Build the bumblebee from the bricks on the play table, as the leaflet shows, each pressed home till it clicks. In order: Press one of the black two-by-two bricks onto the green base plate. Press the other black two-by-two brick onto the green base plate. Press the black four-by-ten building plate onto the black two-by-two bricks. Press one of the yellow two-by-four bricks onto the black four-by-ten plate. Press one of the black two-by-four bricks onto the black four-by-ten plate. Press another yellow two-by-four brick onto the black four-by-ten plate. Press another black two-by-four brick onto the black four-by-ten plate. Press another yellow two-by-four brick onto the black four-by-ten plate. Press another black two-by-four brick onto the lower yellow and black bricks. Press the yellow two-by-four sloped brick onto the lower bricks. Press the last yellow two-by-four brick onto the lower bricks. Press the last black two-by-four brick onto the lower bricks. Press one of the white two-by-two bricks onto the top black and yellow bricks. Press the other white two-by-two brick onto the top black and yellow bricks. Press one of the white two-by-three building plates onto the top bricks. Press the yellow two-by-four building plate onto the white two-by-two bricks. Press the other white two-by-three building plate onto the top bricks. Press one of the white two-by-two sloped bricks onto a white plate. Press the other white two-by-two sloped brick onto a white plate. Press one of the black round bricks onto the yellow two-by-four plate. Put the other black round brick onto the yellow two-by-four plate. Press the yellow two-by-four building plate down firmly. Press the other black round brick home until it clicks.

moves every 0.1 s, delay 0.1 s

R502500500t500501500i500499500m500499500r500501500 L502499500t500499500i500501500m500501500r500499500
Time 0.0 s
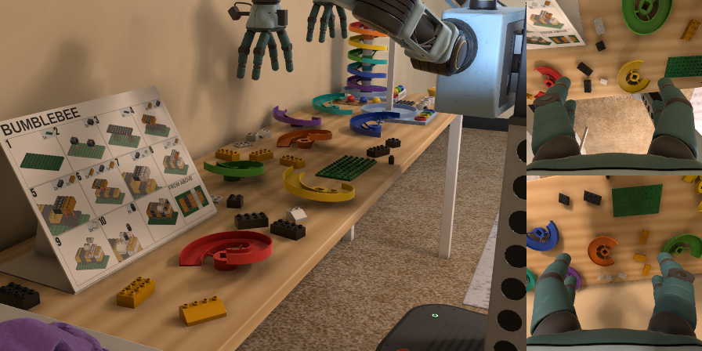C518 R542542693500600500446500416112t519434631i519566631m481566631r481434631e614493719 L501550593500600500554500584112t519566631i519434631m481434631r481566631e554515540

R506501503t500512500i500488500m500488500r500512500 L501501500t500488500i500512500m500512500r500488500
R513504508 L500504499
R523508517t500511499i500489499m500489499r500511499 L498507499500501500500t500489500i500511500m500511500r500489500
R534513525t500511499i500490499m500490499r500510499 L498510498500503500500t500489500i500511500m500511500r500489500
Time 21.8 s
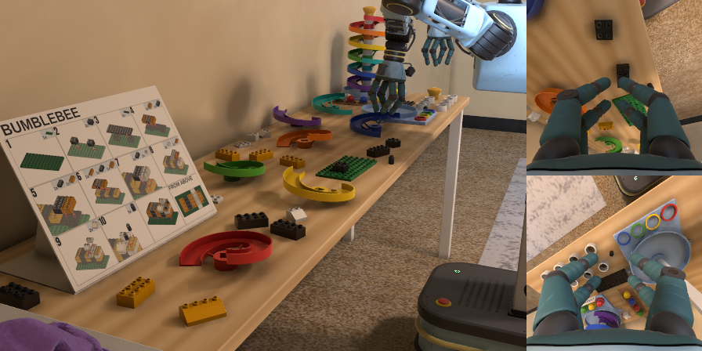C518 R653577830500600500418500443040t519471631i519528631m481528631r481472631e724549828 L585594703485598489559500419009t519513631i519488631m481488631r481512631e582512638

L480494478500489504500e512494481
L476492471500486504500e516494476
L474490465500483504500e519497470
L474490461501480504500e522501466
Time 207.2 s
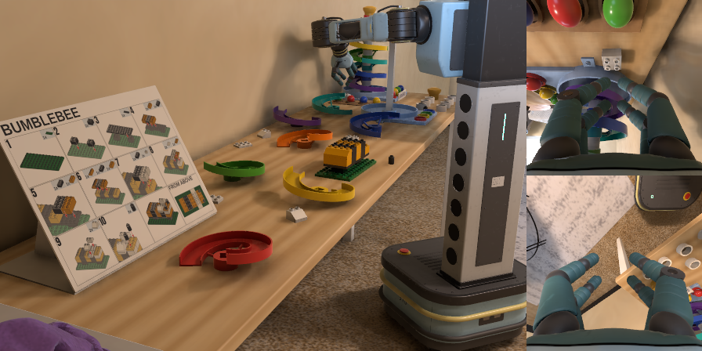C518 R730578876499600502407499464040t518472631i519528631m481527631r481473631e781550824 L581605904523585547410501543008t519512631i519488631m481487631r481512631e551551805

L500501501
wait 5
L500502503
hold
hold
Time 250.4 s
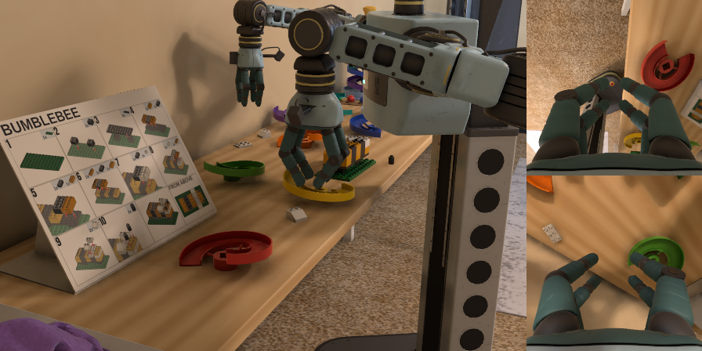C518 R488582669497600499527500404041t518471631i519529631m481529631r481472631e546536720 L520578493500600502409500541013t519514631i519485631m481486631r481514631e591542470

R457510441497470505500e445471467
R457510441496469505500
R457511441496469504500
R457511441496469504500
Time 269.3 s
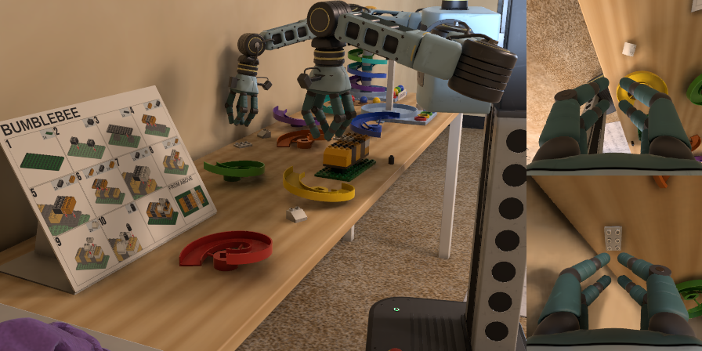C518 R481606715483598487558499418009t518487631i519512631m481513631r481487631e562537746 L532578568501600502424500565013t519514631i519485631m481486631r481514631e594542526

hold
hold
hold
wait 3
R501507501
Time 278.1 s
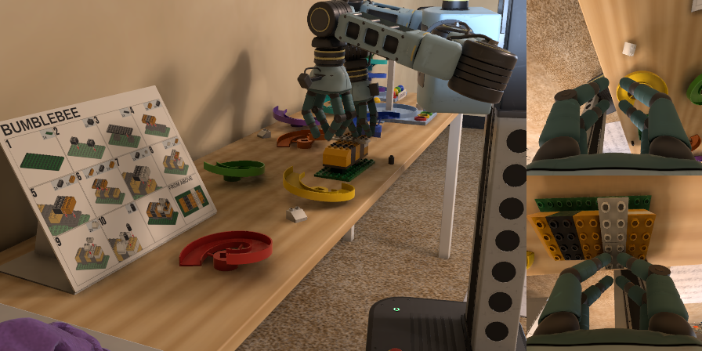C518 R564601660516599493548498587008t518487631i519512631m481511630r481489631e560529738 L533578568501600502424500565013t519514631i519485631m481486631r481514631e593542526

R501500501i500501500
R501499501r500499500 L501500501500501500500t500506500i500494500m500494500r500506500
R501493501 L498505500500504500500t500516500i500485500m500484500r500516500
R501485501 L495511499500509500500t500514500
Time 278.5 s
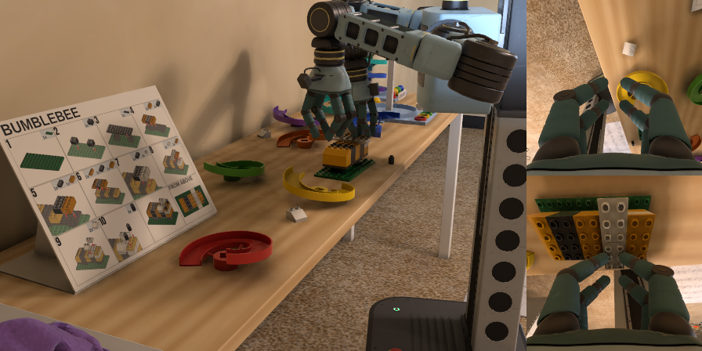C518 R564601660516599493548498587013t518485631i519514631m481514631r481486631e560529738 L532578568501600502425500566015t519516631i519484631m481485631r481515631e593542526

R501475501500501500500 L493514498501517499500i500490500
R500468502500503500500 L493515497501525499500
R497460510500507501500 L493515497501532499500
R493457522501511501500 L493516498501537499500
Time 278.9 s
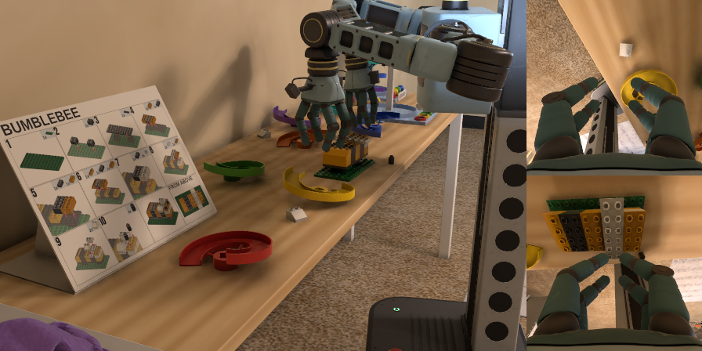C518 R564591661515599493550498586013t518485631i519514631m481514631r481486631e561525740 L530583567503600502442500581043t519530631i519471631m481470631r481530631e592542526

R486465540501517502500 L492515499501540499500
R481477556502522502500 L492515499500541498500
R482489567502526502500 L492515498500540498500
R486495572503528502500e551506549 L492516498500540498500
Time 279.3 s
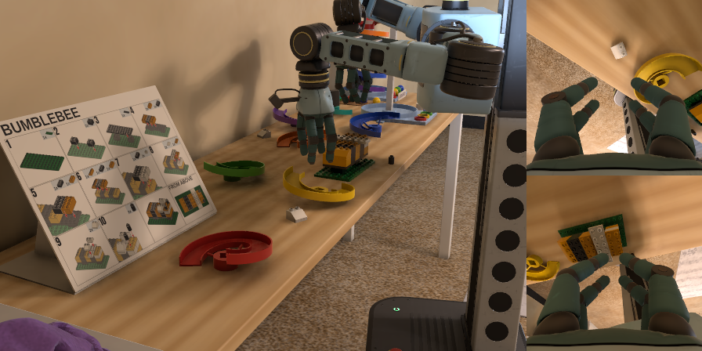C518 R558580675511599491568499573013t518485631i519514631m481514631r481486631e570521752 L526589566506600501487500599043t519530631i519470631m481470631r481530631e589541526

R492498573504529502500e556508545 L493516498500540499500
R497499574504529502500e560510539 L493516498499541499500
R502499574504528502500e562518534 L493516498499540499500
R505499574504528501500e561522527 L493515498498539498500
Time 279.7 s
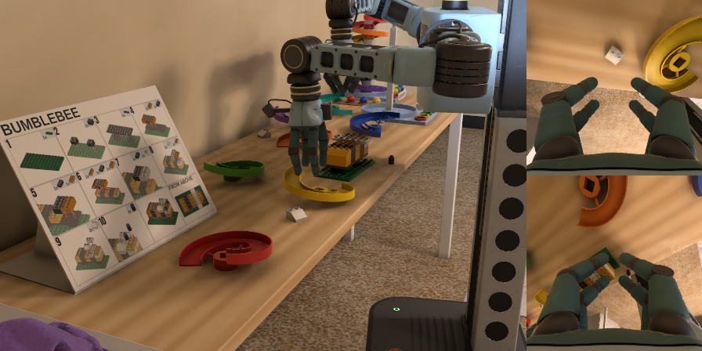C518 R555579701505599491589500545013t518485631i519514631m481514631r481486631e590524769 L523595565508600497536500593043t519530631i519470631m481470631r481530631e585541527

R509499574505528501500e561523520 L494515498498536499500
R512499574505529500500e560524514 L495515499499532499500
R516499572505529500500e560525509 L496519499499525500500
R521499570505527500500 L497521499499517500500
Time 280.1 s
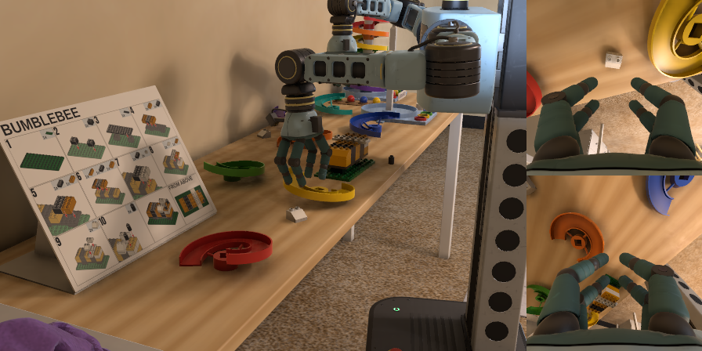C518 R557578727501600494599500512013t518485631i519514631m481514631r481486631e613532778 L521601564508599492572500569043t519530631i519470631m481470631r481530631e582542528

R525499563504523500500 L498520499500510500500
R526500555504517499500 L499516499500504500500
R525500545503512499500 L501510499
R521500537503507499500
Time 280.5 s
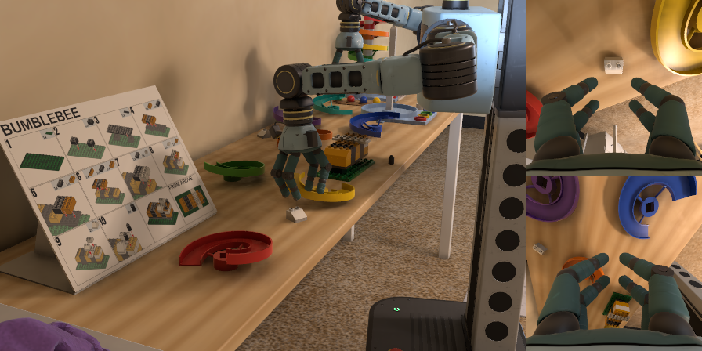C518 R565578749500600497599500485013t518485631i519514631m481514631r481486631e632542778 L520608564508599490580500560043t519530631i519470631m481470631r481530631e580542528

R517500527 L501501500
R512500519
R507500510
R503500505
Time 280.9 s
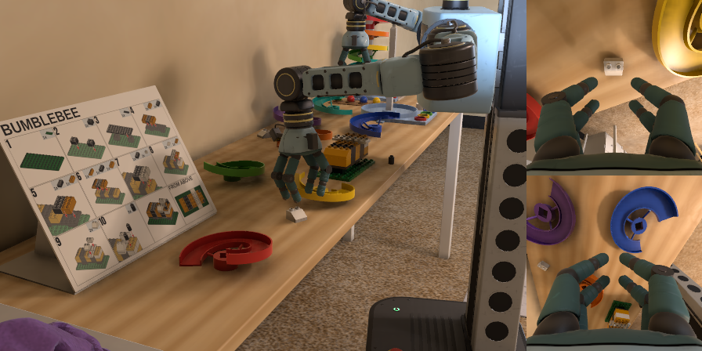C518 R570578758500600499598500481013t518485631i519514631m481514631r481486631e641546776 L520609564507599490580500560043t519530631i519470631m481470631r481530631e580542528

hold
R501500500500501500500
hold
hold
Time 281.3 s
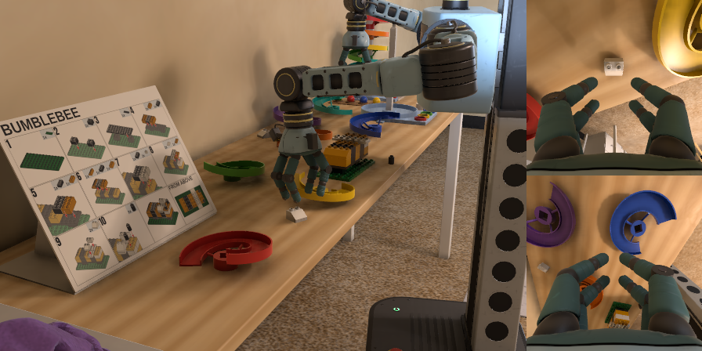C518 R570578759500600499598500481013t518485631i519514631m481514631r481486631e641546776 L520609564507599490580500560043t519530631i519470631m481470631r481530631e580542528

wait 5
L501506499
L501513498
L502520498
L502522498
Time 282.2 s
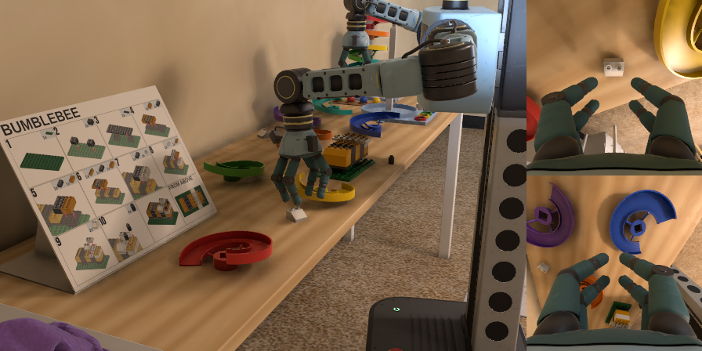C518 R570578759500600499598500480013t518485631i519514631m481514631r481486631e641546776 L520611564507599490580500560043t519530631i519470631m481470631r481530631e580542528

L502520499
L501515499
L501510500
L501507500
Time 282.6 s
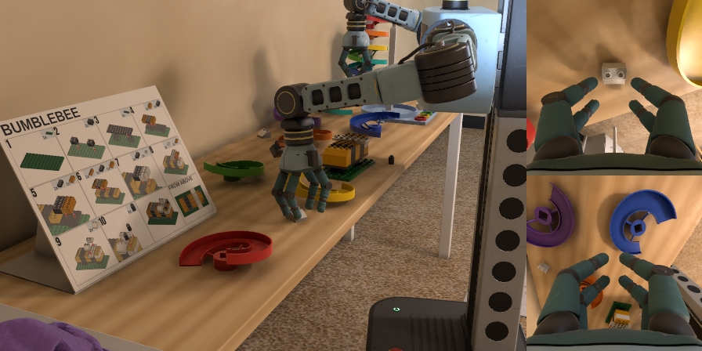C518 R570578759500600499598500480013t518485631i519514631m481514631r481486631e641546776 L520617563507599490580500560043t519530631i519470631m481470631r481530631e579543529

hold
hold
hold
Lt500495500i500505500m500505500r500495500
hold
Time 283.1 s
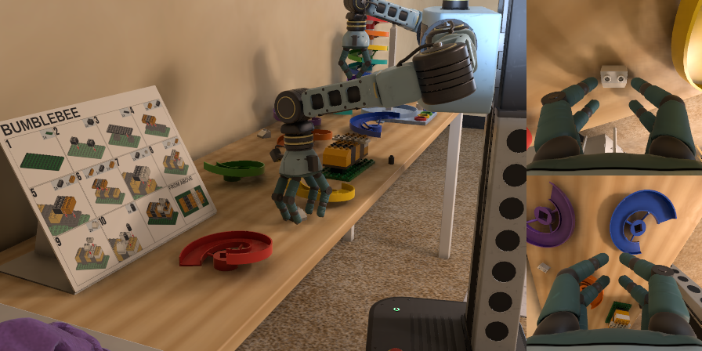C518 R570578759500600499598500480013t518485631i519514631m481514631r481486631e641546776 L521620563507599490580500560043t519530631i519470631m481470631r481530631e578543529

Lt500495500i500505500m500506500r500495500
Lt500495500i500505500m500506500r500495500
Lt500495500i500505500m500506500r500495500
Lt500495500i500505500m500506500r500495500
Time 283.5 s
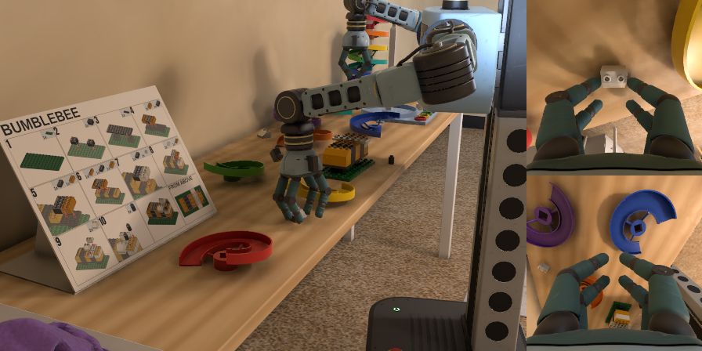C518 R570578759500600499598500480013t518485631i519514631m481514631r481486631e641546776 L521620563507599490580500560032t519524631i519476631m481476631r481525631e578543529

Lt500500499i500500499m500506500r500495500
Lt500501500i500500499m500506500r500495500
Lm500506500r500495500
Lm500506500r500495500
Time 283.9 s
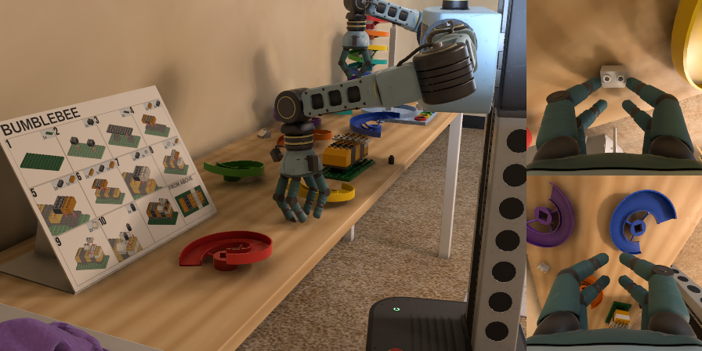C518 R570578759500600499598500480013t518485631i519514631m481514631r481486631e641546776 L521620563507599490580500560030t519523631i519476631m481483631r481519631e578543529

Li500499501m500506500r500495500
Lm500506500r500495500
Lm500506500r500495500
Lm500506500r500495500
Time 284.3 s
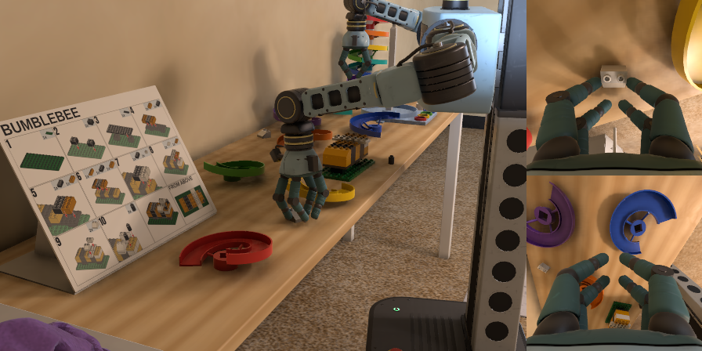C518 R570578759500600499598500480013t518485631i519514631m481514631r481486631e641546776 L521620563507599490580500560031t519523631i519476631m481489631r481514631e578543529

Lr500495500
Lr500495500
Lt500499499i500502499
Lt500485495i500522492m500520489r500481490
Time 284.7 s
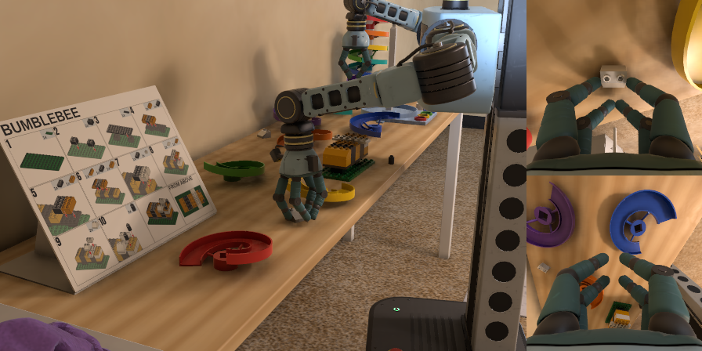C518 R570578759500600499598500480013t518485631i519514631m481514631r481486631e641546776 L521620563507599490580500560032t519523631i519475632m481494632r481509632e578543529

Lt500495500i500506500m500502499r500496499
Lt500493498i500512497m500513493r500487494
Lt500481491i500531485m500530479r500470480
Lt500469482i500546469m500542461r500458462
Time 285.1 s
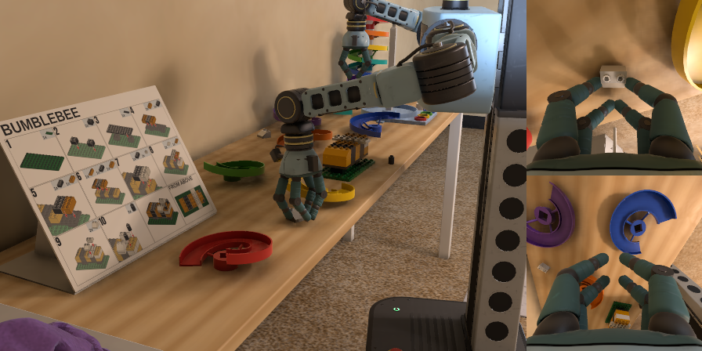C518 R570578759500600499598500480013t518485631i519514631m481514631r481486631e641546776 L521620563507599490580500560027t519521631i519477632m481495631r481507631e578543529

Lt500469482i500547466m500543458r500457459
Li500547466
Lt500470484
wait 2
L500492500
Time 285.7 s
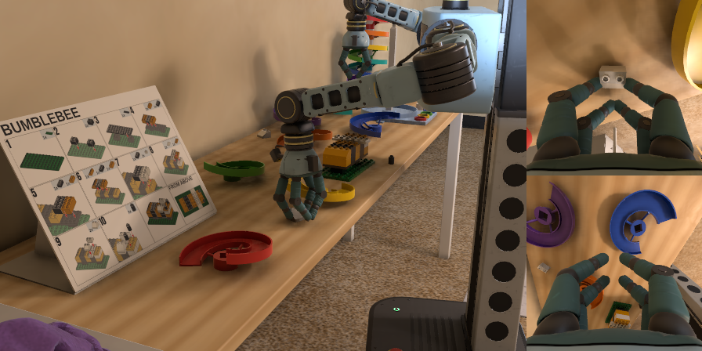C518 R570578759500600499598500480013t518485631i519514631m481514631r481486631e641546776 L521620563507599490580500560024t519518629i519478631m481496631r481505631e578543529

L500484500
L501473501
L503465504500499500500
L508459514500498500500
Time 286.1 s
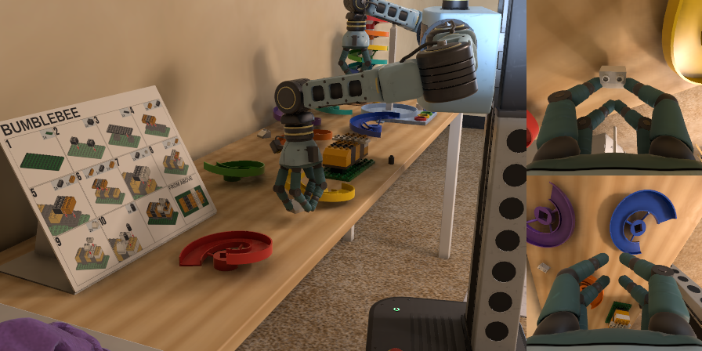C518 R570578759500600499598500480013t518485631i519514631m481514631r481486631e641546776 L521614563507599490580500560024t519518629i519478631m481496631r481505631e579543528

L514456525500496500500
R500500500 L522460540500495500500
L528466551500493500500
L532473559500492499500
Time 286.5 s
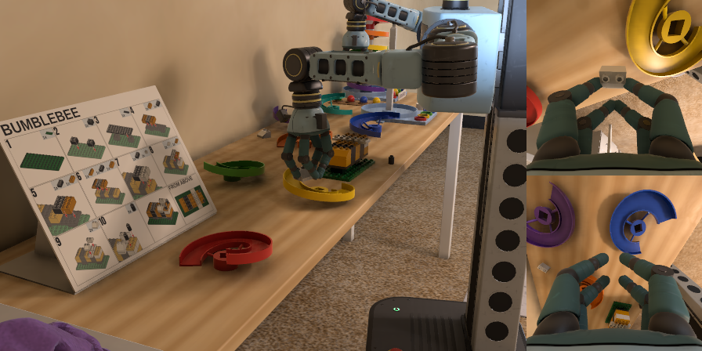C518 R570578759500600499598500480013t518485631i519514631m481514631r481486631e641546776 L526599573507599491577501564024t519518629i519478631m481496631r481505631e580541528

Re500500501 L533478562500491499500e467495513
L534482563500491499500e460493519
L535484563500491500500e455491525
L536485564500491500500e450490532
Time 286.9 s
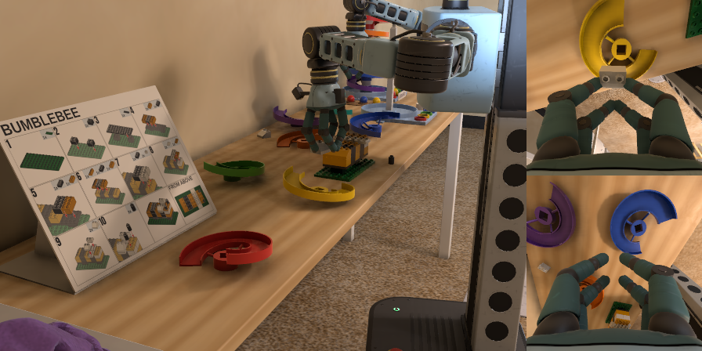C518 R570578759500600499598500480013t518485631i519514631m481514631r481486631e641546776 L535592593507599491571501571024t519518629i519478631m481496631r481505631e570540532

L536486564500491500500e447488540
L536488564500490499500e446487550
L536489564501490499500e450485557
R501499499 L536490565501491499500e453487565
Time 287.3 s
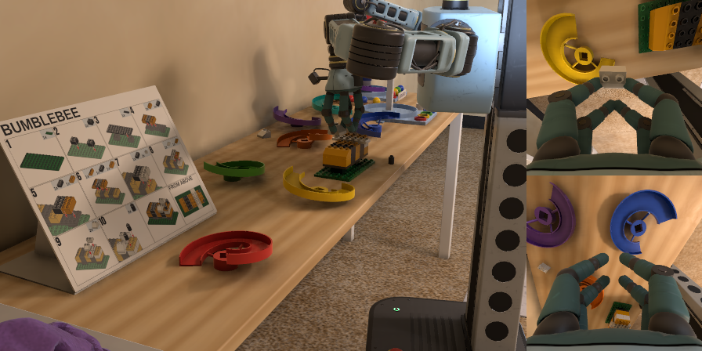C518 R570578759500600499598500480013t518485631i519514631m481514631r481486631e641546776 L548586619508599490561503579024t519518629i519478631m481496631r481505631e551536545

L536491565501491500500e460485573
L536493565501491499500
L535497563501492500500
L532505557501493499500
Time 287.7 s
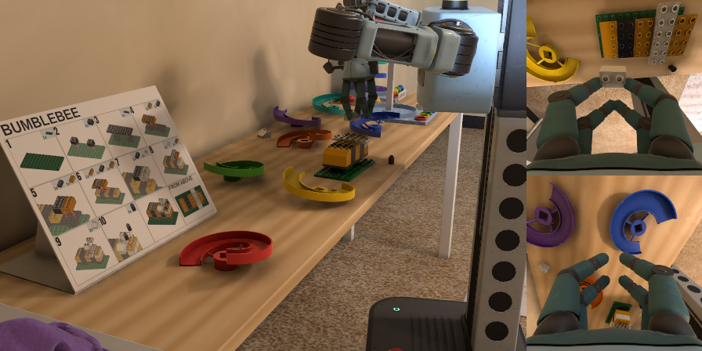C518 R570578759500600499598500480013t518485631i519514631m481514631r481486631e641546776 L560583642509599491552503585024t519518629i519478631m481496631r481505631e535530570

L528514549
L520523532502497499500
L511529517
L505527506t500471485i500548465
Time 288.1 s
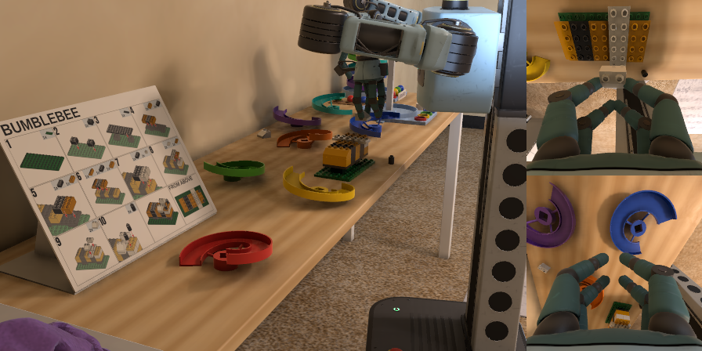C518 R570578759500600499598500480013t518485631i519514631m481514631r481486631e641546776 L569588658510599491548503588024t519518629i519478631m481496631r481505631e531530593

L502521501501500500500
L502512500
hold
hold
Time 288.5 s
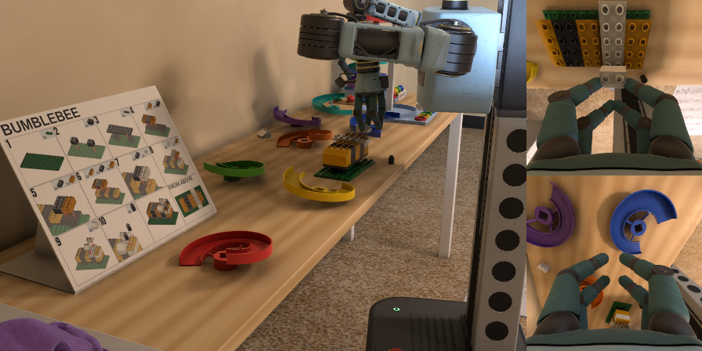C518 R570578759500600499598500480013t518485631i519514631m481514631r481486631e641546776 L569596659510599492548502588024t519519629i519478631m481496631r481505631e530534595

hold
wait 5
L500500498
hold
hold
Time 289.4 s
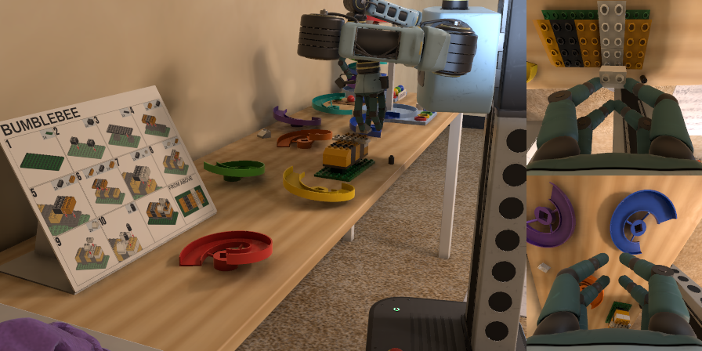C518 R570578759500600499598500480013t518485631i519514631m481514631r481486631e641546776 L569596659510599492548502588024t519519629i519478631m481496631r481505631e530534595

hold
L500501498500499501500
L500503498500499502500
L500505498
L500507498500500502500
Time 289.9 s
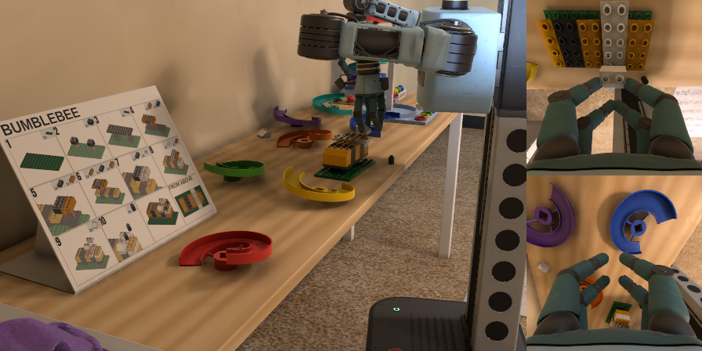C518 R570578759500600499598500480013t518485631i519514631m481514631r481486631e641546776 L569596659509599492547503588024t519519629i519478631m481496631r481505631e530534595

L500508499
L500508499
L501507499
L501506499
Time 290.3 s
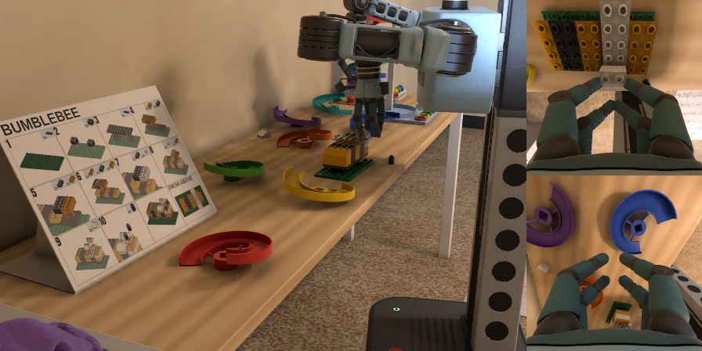C518 R570578759500600499598500480013t518485631i519514631m481514631r481486631e641546776 L569599659507599492547503588024t519519629i519478631m481496631r481505631e530535595

L501506499
L500506499
L500507498
L500508498
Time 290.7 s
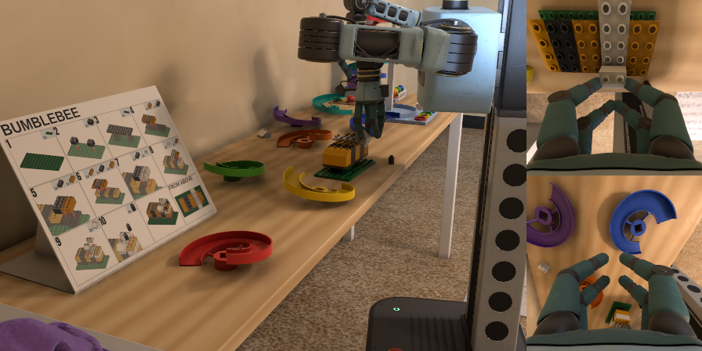C518 R570578759500600499598500480013t518485631i519514631m481514631r481486631e641546776 L569601659507599492547503588024t518519629i519478631m481496631r481505631e530536596

hold
hold
L500501499
L500499499t500477490i500539476m500536471r500465472
L500498499t500492498i500515495m500514493r500486493
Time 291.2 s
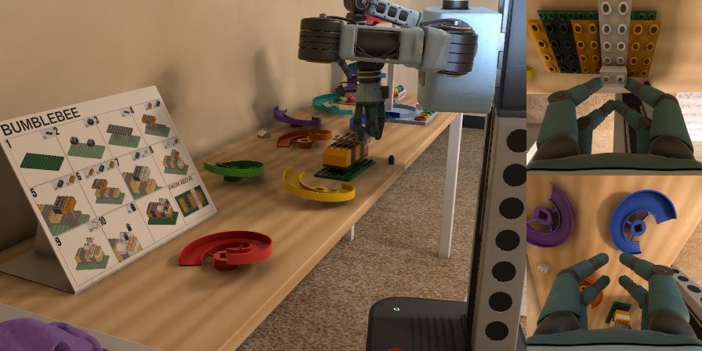C518 R570578759500600499598500480013t518485631i519514631m481514631r481486631e641546776 L569601658507599492547504588024t518519629i519479631m481496631r481505631e530536595

Lt500501500i500499500m500499500r500501500
Lt500503500i500497500m500497500r500503500
Lt500504500i500495500m500495500r500505500
Lt500510501i500491500m500481500r500518500
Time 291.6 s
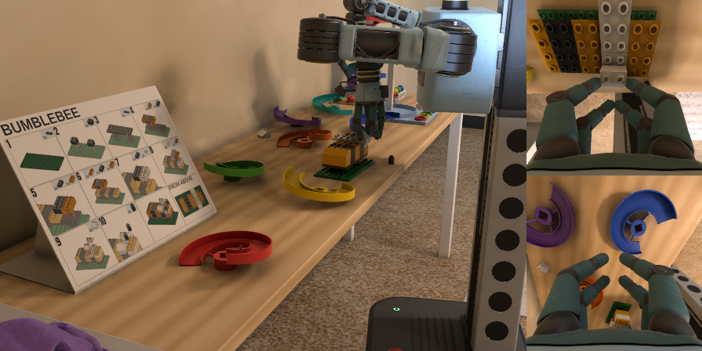C518 R570578759500600499598500480013t518485631i519514631m481514631r481486631e641546776 L569601658507599492547503588031t518522630i519476631m481493631r481508631e530536595

Li500493500m500481500
Lt500503501i500499500
R499500499t500494500i500506500m500507500r500493500 L501499499t500497500i500504500
R492502497t500485500i500516500m500516500r500484500 L501493499i500504500r500503500
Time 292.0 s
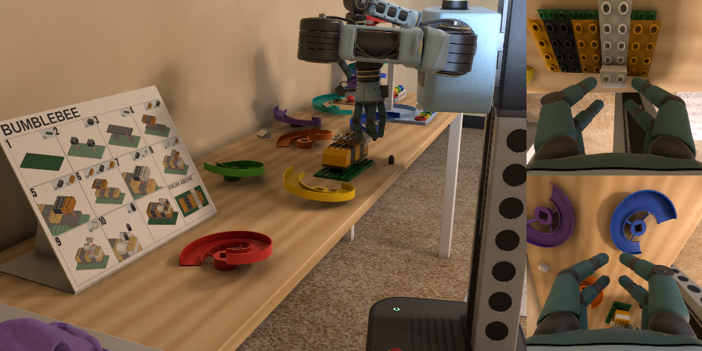C518 R570578759500600499598500480013t518485631i519515631m481514631r481485631e641546776 L569601658507599492547503588044t518530631i519470631m481475631r481524631e530536595

R482504495499501500500t500486500 L501485499
R467507493498505501500i500510500m500510500 L500475499500499500500
R454510490496509501500 L499467498500497500500e502482495
R443513488494516503500 L493459493500493500500
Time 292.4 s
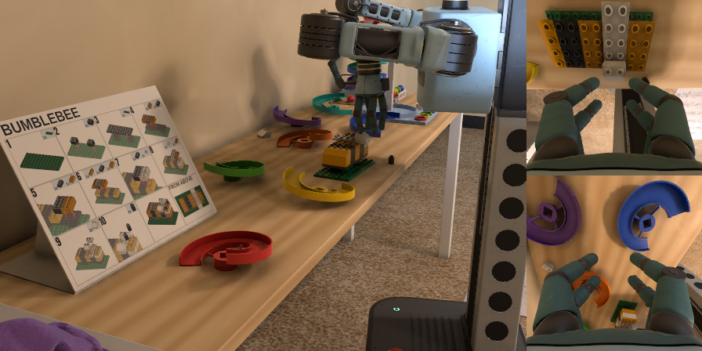C518 R562580758500600497597499477042t518471631i519529631m481529631r481471631e636543777 L569595658507599492546503589038t518527631i519473631m481474631r481526631e530534595

R436515487491521504500 L484456485500489501500
R432516486490524506500 L470465472501482501500
R431516486490525507500e453487497 L459477460501476501500
R431516485491526508500e455488494 L454489449501471501500
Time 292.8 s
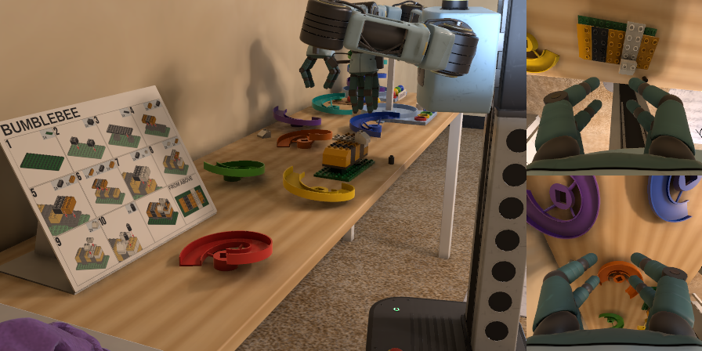C518 R539585753495599487589499454043t518470631i519530631m481530631r481470631e618537779 L562581652507600495532503595038t518527631i519473631m481474631r481526631e532527586

R431516485491526509500 L455495443500470502500
R432518486492526510500 L460498438500469503500
R434520487493525510500 L464498436500469503500
R441522488494521509500 L468499433500469503500
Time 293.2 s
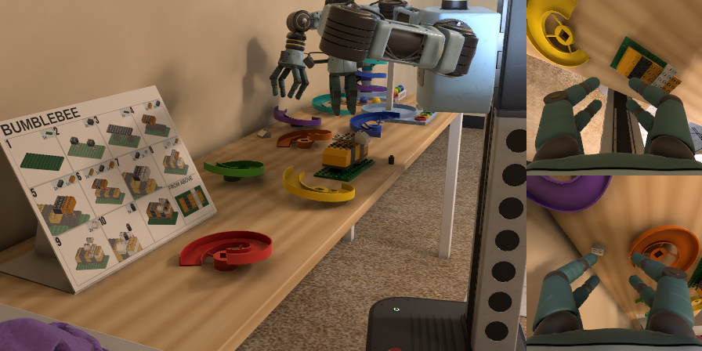C518 R514592748481596480570499429044t518470631i519530631m481530631r481470631e601534776 L546579632506600499495501600038t518527631i519473631m481474631r481526631e541529560

R449524489496516508500 L472499431499469502500
R464527492497510506500 L475499430499469502500
R478528495499506504500 L478499430498469502500
R490525498 L483499429498470502500
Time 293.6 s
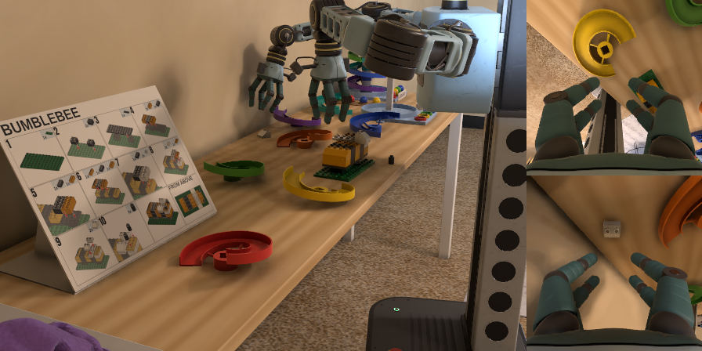C518 R498600744471594479557499418044t518470631i519530631m481530631r481470631e588536770 L537579611504600501463500593038t518527631i519473631m481474631r481526631e559534539

R497519500 L489499429498471503500
R500510500 L495499433498475502500
L499499439498481502500
L502499449498488501500
